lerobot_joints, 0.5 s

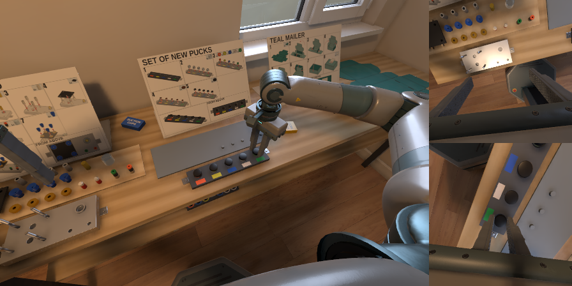R joints 67 58 -71 125 -100 96 133, 479 -294 791, -1 0 -100, 93 38 -1, 28. L joints 109 63 -80 135 116 -102 76, 388 296 1015, 0 0 -100, 0 -100 0, 128. Torso joints 594. Camera 126 -23 1316, 62 -19 -76, -29 -96 0
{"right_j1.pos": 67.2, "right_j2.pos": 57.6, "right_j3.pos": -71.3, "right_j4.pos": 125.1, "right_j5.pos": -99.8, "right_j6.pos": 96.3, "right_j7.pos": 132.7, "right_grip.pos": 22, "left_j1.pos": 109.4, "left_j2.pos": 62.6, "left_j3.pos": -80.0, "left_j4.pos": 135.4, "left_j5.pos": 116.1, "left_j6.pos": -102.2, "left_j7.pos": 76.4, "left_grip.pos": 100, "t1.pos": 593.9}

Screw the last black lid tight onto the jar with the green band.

{"right_j1.pos": 67.2, "right_j2.pos": 58.1, "right_j3.pos": -71.2, "right_j4.pos": 126.1, "right_j5.pos": -100.1, "right_j6.pos": 96.3, "right_j7.pos": 133.2, "right_grip.pos": 33, "left_j1.pos": 109.5, "left_j2.pos": 62.7, "left_j3.pos": -79.9, "left_j4.pos": 135.5, "left_j5.pos": 116.2, "left_j6.pos": -102.2, "left_j7.pos": 76.5, "left_grip.pos": 100, "t1.pos": 593.8}
